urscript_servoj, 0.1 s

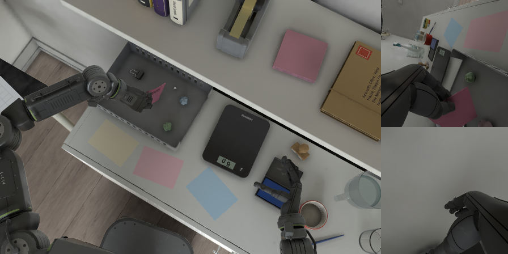R joints -4 59 39 132 79 -56 90, 453 -306 346, 48 86 -20, 86 -50 -7, 81, tips 13 -10 103, 18 89 104, 3 90 105, -11 90 102, -24 88 86. L joints 91 44 -95 86 123 -53 -89, 577 114 135, 42 -15 -90, 34 94 0, 0, tips 13 -31 105, 18 -43 106, 3 -45 104, -11 -39 102, -23 -41 92. Torso joints 711. Camera 243 -163 1353, 24 9 -97, 33 -94 0
servoj([-0.0773, 1.0247, 0.6809, 2.3109, 1.3832, -0.9842, 1.5770]) # right
rq_move(0) # right
set_thumb([0.013, -0.010, 0.103]) # right
set_index([0.018, 0.089, 0.104]) # right
set_middle([0.003, 0.090, 0.105]) # right
set_ring([-0.011, 0.090, 0.102]) # right
set_little([-0.024, 0.088, 0.086]) # right
servoj([1.5818, 0.7667, -1.6509, 1.5079, 2.1380, -0.9197, -1.5484]) # left
rq_move(255) # left
set_thumb([0.013, -0.031, 0.105]) # left
set_index([0.018, -0.043, 0.106]) # left
set_middle([0.003, -0.045, 0.104]) # left
set_ring([-0.011, -0.039, 0.102]) # left
set_little([-0.023, -0.041, 0.092]) # left
set_torso([0.711])

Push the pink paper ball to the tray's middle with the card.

servoj([-0.0783, 1.0231, 0.6809, 2.3113, 1.3827, -0.9840, 1.5758]) # right
servoj([1.6537, 0.7586, -1.6520, 1.5239, 2.1556, -0.9525, -1.4926]) # left
set_thumb([0.013, -0.036, 0.103]) # left
set_index([0.018, -0.042, 0.104]) # left
set_middle([0.003, -0.045, 0.105]) # left
set_ring([-0.010, -0.038, 0.102]) # left
